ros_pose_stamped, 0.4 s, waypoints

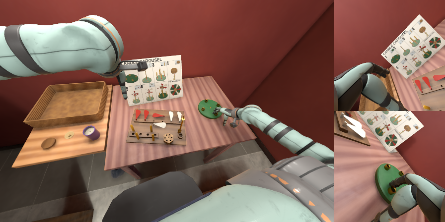R 370 -498 29, 5 0 -100, 100 9 5, 81, tips 13 -10 103, 17 88 105, 4 89 106. L 467 -2 335, 0 0 -100, -100 0 0, 81, tips 13 10 103, 18 -89 104, 3 -90 105. Camera 129 -30 605, 55 -24 -80, -35 -94 4
right_pose: {position: {x: 0.3701, y: -0.4981, z: 0.0290}, orientation: {x: 0.676, y: 0.736, z: 0.016, w: 0.017}}
right_gripper: {position: 0.0806}
right_thumb: {thumb_x: 0.0127, thumb_y: -0.0104, thumb_z: 0.1033}
right_index: {index_x: 0.0174, index_y: 0.0875, index_z: 0.1048}
right_middle: {middle_x: 0.0039, middle_y: 0.0895, middle_z: 0.1055}
left_pose: {position: {x: 0.4671, y: -0.0024, z: 0.3350}, orientation: {x: 0.707, y: -0.707, z: -0.001, w: 0.000}}
left_gripper: {position: 0.0806}
left_thumb: {thumb_x: 0.0127, thumb_y: 0.0103, thumb_z: 0.1033}
left_index: {index_x: 0.0178, index_y: -0.0890, index_z: 0.1043}
left_middle: {middle_x: 0.0034, middle_y: -0.0895, middle_z: 0.1052}

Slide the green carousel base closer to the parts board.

right_pose: {position: {x: 0.3592, y: -0.4973, z: 0.0420}, orientation: {x: 0.673, y: 0.739, z: 0.014, w: 0.009}}
right_thumb: {thumb_x: 0.0126, thumb_y: -0.0103, thumb_z: 0.1033}
right_index: {index_x: 0.0174, index_y: 0.0894, index_z: 0.1046}
right_middle: {middle_x: 0.0042, middle_y: 0.0865, middle_z: 0.1061}
left_pose: {position: {x: 0.4672, y: -0.0027, z: 0.3350}, orientation: {x: 0.707, y: -0.707, z: -0.001, w: 0.000}}
